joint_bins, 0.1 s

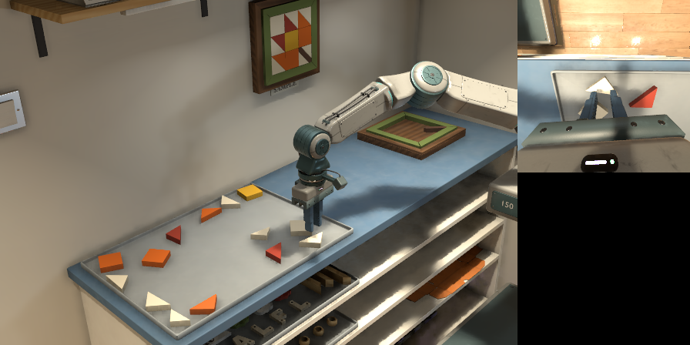R joints -128 -67 -127 57 -49 75 76, 640 -342 67, 0 0 -100, 100 9 0, 24. Torso joints 443. Base. Camera 1689 618 918, -60 -66 -44, -72 69 -5

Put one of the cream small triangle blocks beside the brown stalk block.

128 128 128 127 128 128 128 55 128 133 128 128
